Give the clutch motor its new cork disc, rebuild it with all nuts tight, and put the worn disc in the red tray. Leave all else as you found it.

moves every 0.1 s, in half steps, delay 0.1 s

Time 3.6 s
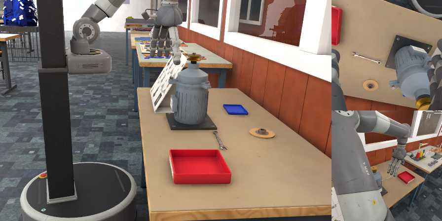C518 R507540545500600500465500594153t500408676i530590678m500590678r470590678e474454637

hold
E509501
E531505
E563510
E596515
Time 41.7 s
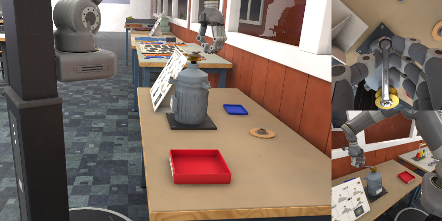C518 R555540615505600495575493434007t500482675i530514678m500512678r470514678e474437566

R497500492
R499500492
R499500494
hold
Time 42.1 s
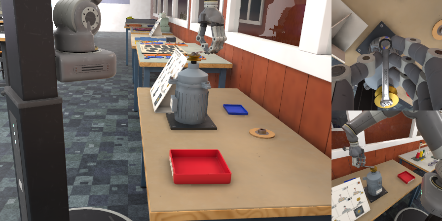C518 R554540613505600495575493434007t500482675i530514678m500512678r470514678e474436566

R496498500500498500500
R494498503500494502500
R491498505500492502500
R489500505500490500500
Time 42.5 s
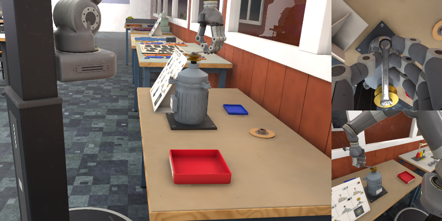C518 R553540613505600495576493435007t500482675i530514678m500512678r470514678e474436565

R487500507500488500500
R487498507500486500500
R481500510500484500500
R477500514500482500500
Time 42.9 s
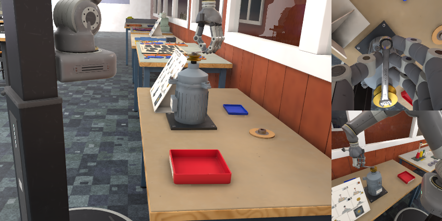C518 R552540614505600495581493441007t500482675i530515678m500513678r470514678e473435565

R475500514500478502500t500516493i500487495r500490496
R473500513500476502500
R469498511500474502500
R467498511500472502500
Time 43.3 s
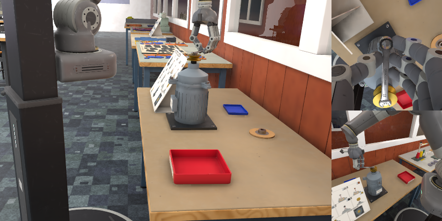C518 R548540617506600496588493454007t500482675i530515678m500513678r470514678e471433564

R465500511500472500500
R463500509500470500500
R459498506500466502500
R462500502498464502500
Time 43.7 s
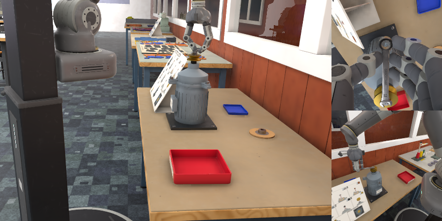C518 R540540619507600498597493476007t500482675i530514678m500513678r470514678e468430561

R464500501500466500500
R466500499500470500500
R472498497500474500500
R480500496500482502500
